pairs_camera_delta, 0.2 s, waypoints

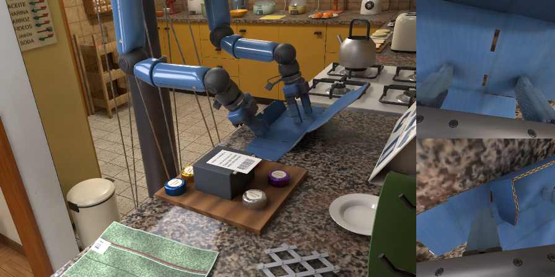R 163 -25 1182, 61 63 48, 37 -76 53, 0. L 337 -84 1331, 34 91 25, 54 -40 74, 92. Base. Camera 542, -8 -90 -43

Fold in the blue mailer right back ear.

R: position x=+45 y=+40 z=-62 rotation rx=+11.7 ry=-4.9 rz=-0.5 grip=+1 | L: position x=+2 y=+8 z=+3 rotation rx=+0.1 ry=-1.0 rz=-0.3 grip=+1 | base forward=+0 left=+0 turn_left=+0.0
